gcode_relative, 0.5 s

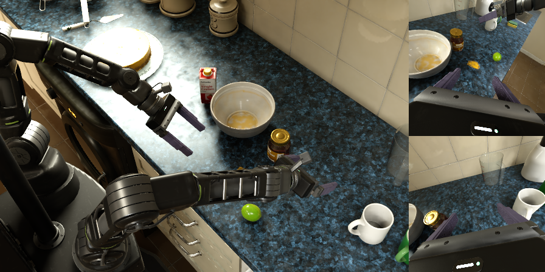R 615 -403 146, 78 1 -63, 1 -100 0, 110. L 446 -86 140, 34 -67 -66, -88 -48 3, 89. Camera -67 -825 1281, 37 50 -78, 76 -64 -5

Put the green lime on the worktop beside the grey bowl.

T1 G91 G1 X-0.8 Y-15.7 Z1.6 A0.0 B-0.4 C-2.3 S109.9
T2 G91 G1 X-6.8 Y-115.9 Z-25.2 A0.9 B-0.8 C-6.1 S89.0
